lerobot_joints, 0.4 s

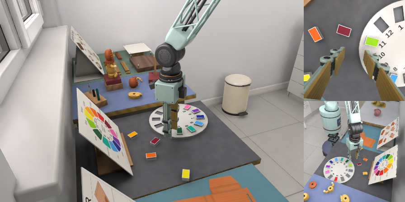R joints 48 48 98 0 33 -4, 571 -608 72, 1 -1 -100, -70 -72 0, 55. Torso joints 158. Base. Camera 854 113 664, -24 -83 -50, -95 30 -6
{"j1.pos": 48.3, "j2.pos": 48.5, "j3.pos": 98.4, "j4.pos": 0.0, "j5.pos": 32.7, "j6.pos": -4.2, "grip.pos": 31, "t1.pos": 158.3, "forward.pos": 0.0, "left.pos": 0.0, "turn_left.pos": 0.0}

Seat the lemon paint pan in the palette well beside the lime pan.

{"j1.pos": 42.5, "j2.pos": 45.3, "j3.pos": 107.0, "j4.pos": -0.2, "j5.pos": 27.8, "j6.pos": -5.1, "grip.pos": 31, "t1.pos": 158.2, "forward.pos": -0.1, "left.pos": -0.2, "turn_left.pos": 0.0}
